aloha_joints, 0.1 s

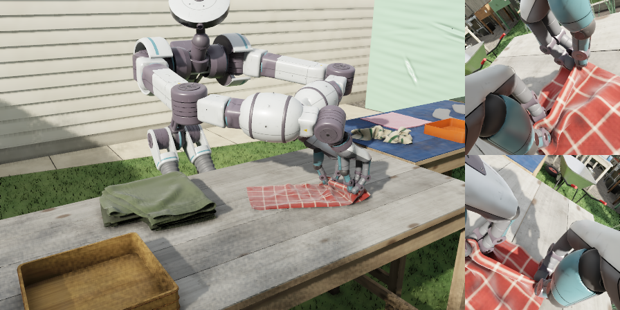R joints 114 9 -87 50 110 -61 -51, 904 127 852, 0 -1 -100, 10 99 -1, 0, tips 22 57 152, 30 74 153, 6 59 152. L joints 113 36 -94 103 46 -102 117, 778 150 824, 3 4 -100, -64 -77 -5, 0, tips 21 -53 151, 29 -69 154, 6 -65 153. Torso joints 365. Base. Camera 1739 -795 1383, -81 48 -33, 51 86 -2
[1.980, 0.621, -1.648, 1.804, 0.808, -1.779, 2.048, 0.00, 0.021, -0.053, 0.151, 0.029, -0.069, 0.154, 0.006, -0.065, 0.153, 1.995, 0.157, -1.513, 0.875, 1.927, -1.070, -0.888, 0.00, 0.022, 0.057, 0.152, 0.030, 0.074, 0.153, 0.006, 0.059, 0.152, 0.365, 0.000, 0.000, 0.000]

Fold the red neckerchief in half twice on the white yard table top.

[1.980, 0.619, -1.654, 1.804, 0.797, -1.782, 2.050, 0.00, 0.025, -0.075, 0.141, 0.029, -0.051, 0.146, 0.006, -0.060, 0.150, 1.995, 0.157, -1.513, 0.874, 1.927, -1.070, -0.889, 0.00, 0.025, 0.083, 0.139, 0.029, 0.059, 0.148, 0.006, 0.054, 0.149, 0.365, 0.000, 0.000, 0.000]
